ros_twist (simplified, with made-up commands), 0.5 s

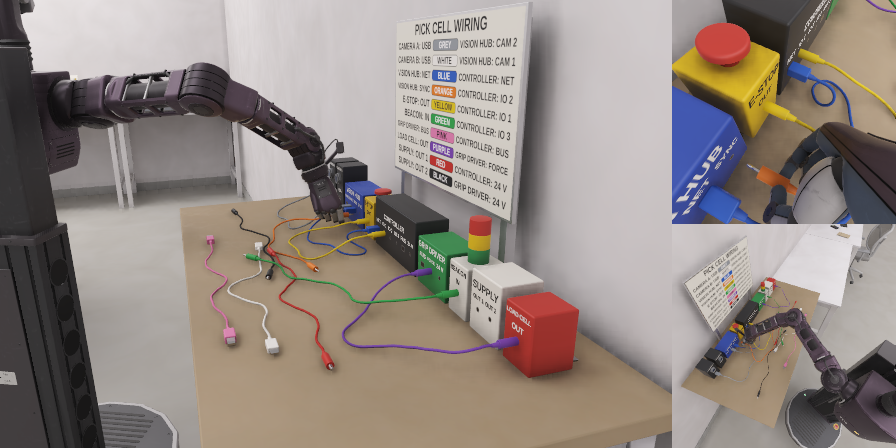R 167 -692 32, 56 -15 -81, -79 -39 -47, 2, tips 16 28 90, 15 48 91, 5 38 53, -8 36 47, -18 35 42. Base. Camera -1087 -883 417, 94 15 -30, 15 -99 -2

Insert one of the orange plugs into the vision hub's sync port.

twist: {linear: {x: 0.010, y: -0.022, z: -0.001}, angular: {x: 0.00, y: 0.00, z: 0.00}}
gripper: {position: 0.000}
thumb: {thumb_x: 0.000, thumb_y: 0.000, thumb_z: 0.000}
index: {index_x: 0.000, index_y: 0.000, index_z: 0.000}
middle: {middle_x: 0.000, middle_y: 0.000, middle_z: 0.000}
ring: {ring_x: 0.000, ring_y: 0.000, ring_z: 0.000}
little: {little_x: 0.000, little_y: 0.000, little_z: 0.000}
cmd_vel: {linear: {x: 0.000, y: 0.000}, angular: {z: 0.000}}
